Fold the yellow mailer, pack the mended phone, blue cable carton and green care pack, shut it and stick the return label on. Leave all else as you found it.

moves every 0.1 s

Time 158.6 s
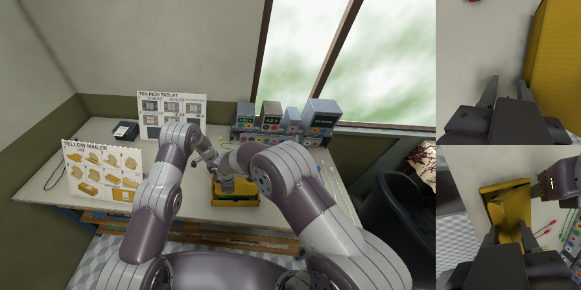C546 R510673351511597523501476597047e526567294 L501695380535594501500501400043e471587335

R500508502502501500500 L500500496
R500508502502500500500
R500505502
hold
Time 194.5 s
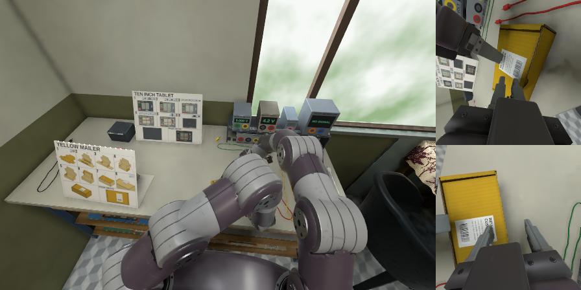C546 R521682375457590504474483595068e546585320 L517678346480565574517576437016e511574294

R499486500502500500500 L444489488494500498500
R500488500 L443491487493499498500
R500496499500500499500 L443492487493499499500
R499500499499500494500 L443492488493499499500
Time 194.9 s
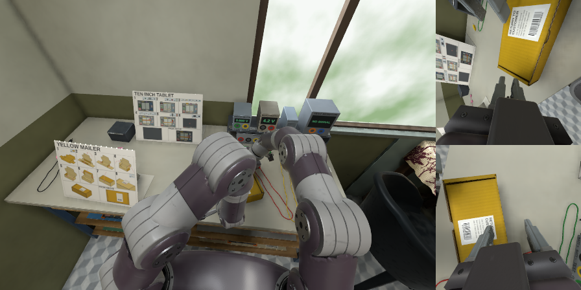C546 R521678375457590505474482595068e547582319 L494674341483572567519569430016e498563297

R498502499498501489500 L447492489494499499500
R497502499497501487500 L466495492496499499500
R498502499497501486500
R499502500498501486500
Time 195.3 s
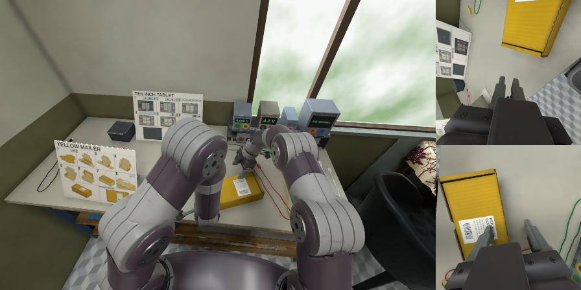C546 R521679375474596502473491596068e542582319 L480672338484577562521564426016e488558299

R499502500498501487500
R499500499499501492500
L499499499
R500499499
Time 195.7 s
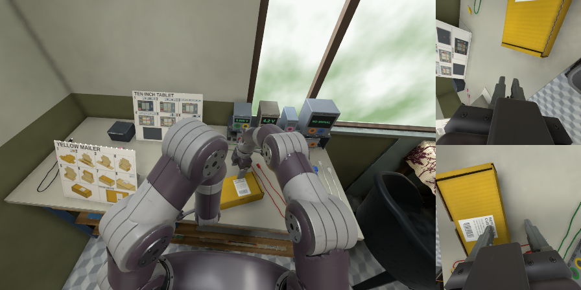C546 R521680375486599501473496596068e537582319 L480672338483577562521564426016e488558299

hold
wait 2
L500500499
R500499499 L501500499
hold
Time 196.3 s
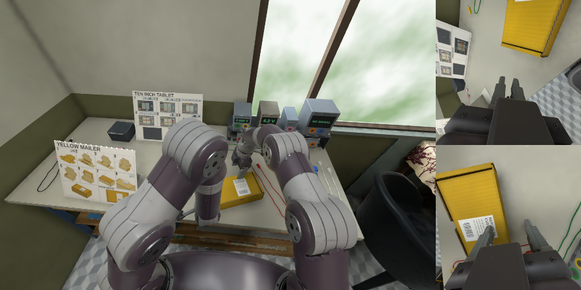C546 R521680375485599501473496596068e537582319 L480672338483577562521564426016e488558299

hold
hold
R503500488500500498460
R506501478501500496460
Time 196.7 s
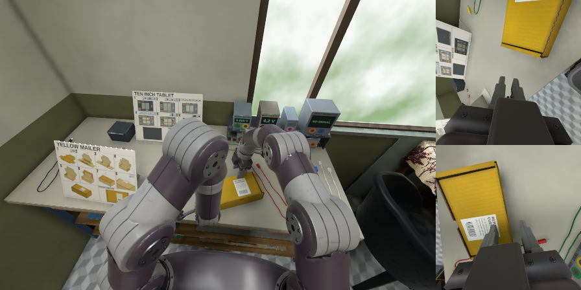C546 R522680372487599501473496596033e537581318 L480672338483577562521564426016e488558299

R507501474501500495460
R507502475501500496472
R505505484501500497500
R502508494
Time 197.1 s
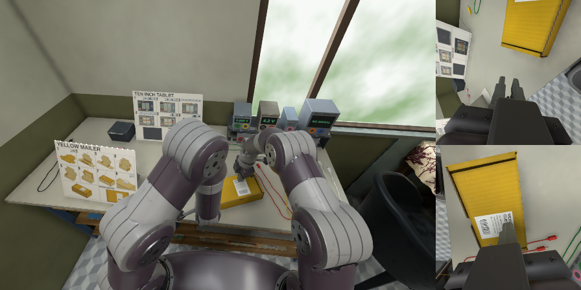C546 R524682365492600503473495596000e537576314 L480672338483577562521564426016e488558299

R500511499
R500512500
R500507499
R500504499
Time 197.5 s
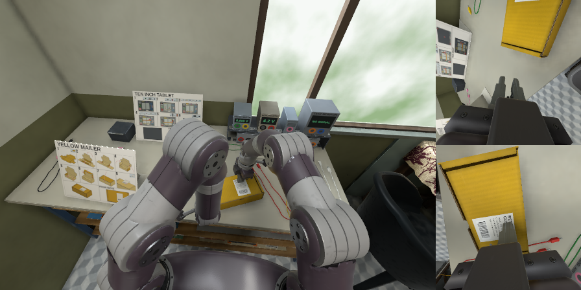C546 R524685365493600503473495596000e537578316 L480672338483576562521564426016e488559300

R500498499
R500493497
R503492487
R506497477
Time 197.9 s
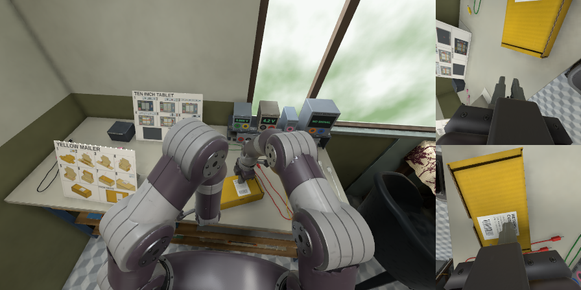C546 R525683361493600503473496596000e537576313 L480672338483577562521564426016e488558299

R504505482
R501510493
R500508499499500500500
R500503500
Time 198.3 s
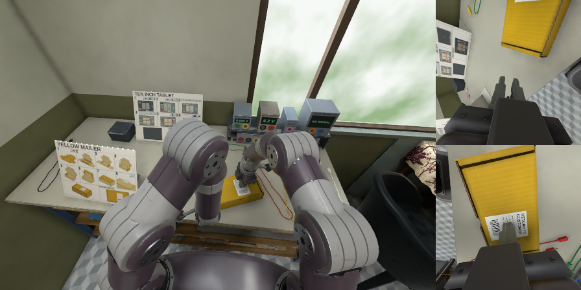C546 R526685359493600502473496596000e537576313 L480672338483576562521564426016e488559300

R500497500
R501492498
R504492487
R506497475
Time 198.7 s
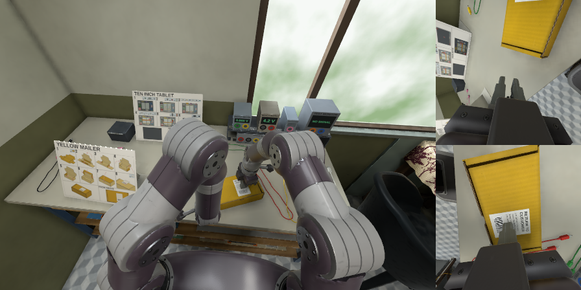C546 R526683356493600502473496596000e538573310 L480672338483577562521564426016e488558299

R504505481
R502510492
R500508499
R500502500
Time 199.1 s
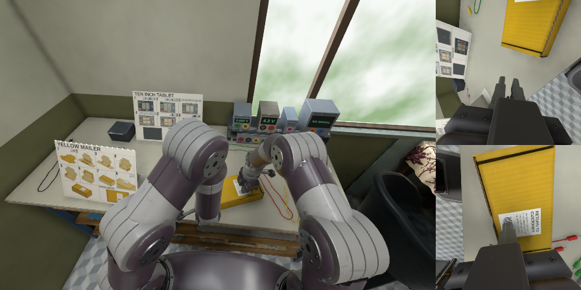C546 R528685352493600502473496596000e539573309 L480672338483577562521564426016e488559300

R500496500
R500490500
R499490500
R499495499
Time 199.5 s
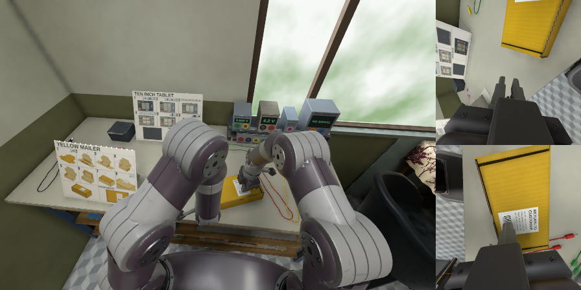C546 R527683352493600502473496596000e539571308 L480672338483577562521564426016e488558299

hold
hold
R511482503500500502540 L500499499500500500540
R523467506500500503540 L500499499500500500540
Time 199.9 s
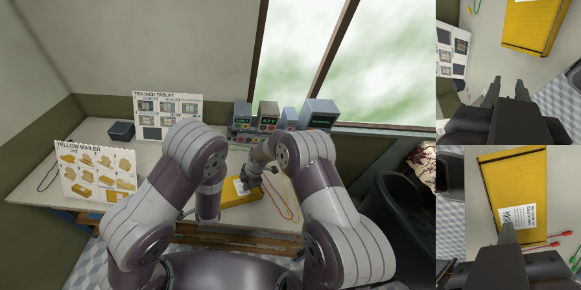C546 R529680352492600502473496596000e540569307 L480672338483577562521564426033e488558299

R536469509501501505540 L500499499500500500526
R546480512501501506530
R551486514501500507500 Le496502495
R551488514501500507500
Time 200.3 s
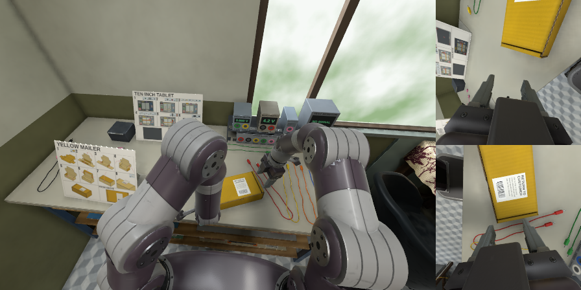C546 R550670358481598503474492596061e552566305 L480672338483577562520564426059e488558299

R551487514501501507500
R548487513501501506500
R530491508501500504500
R510497502500500501500
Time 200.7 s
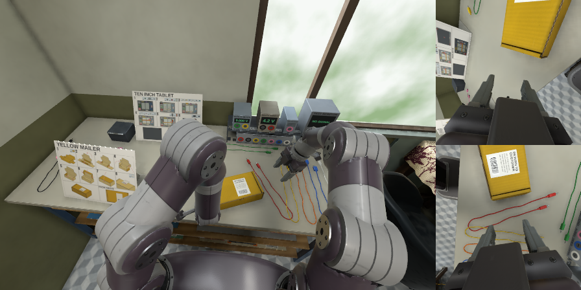C546 R566666362473596504476489596061e564569307 L480672338483577562520564426059e487558299

hold
hold
hold
hold
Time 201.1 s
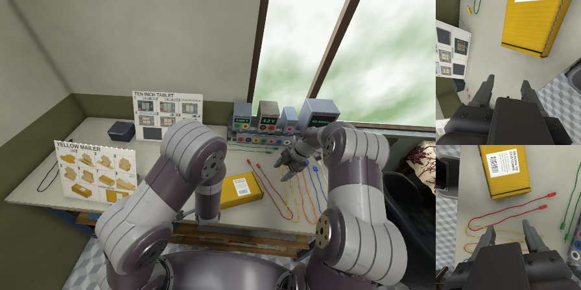C546 R566666362474596504476489596061e564569307 L480672338483577562521564426059e487558299

hold
hold
hold
hold
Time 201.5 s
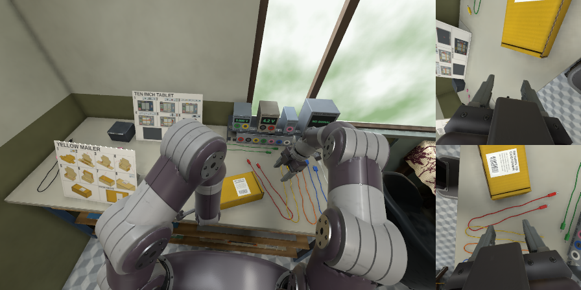C546 R566666362474596504476489596061e564569307 L480672338483577562521564426059e487558299

hold
hold
hold
hold
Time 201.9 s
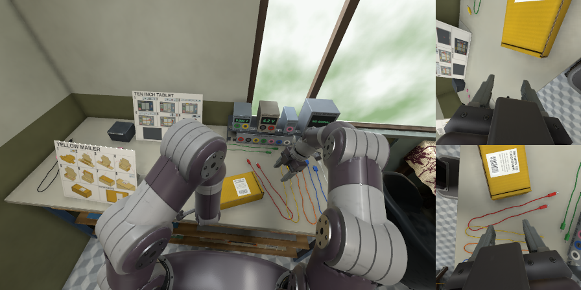C546 R566666362474596504476489596061e564569307 L480672338483577562521564426059e487558299

done
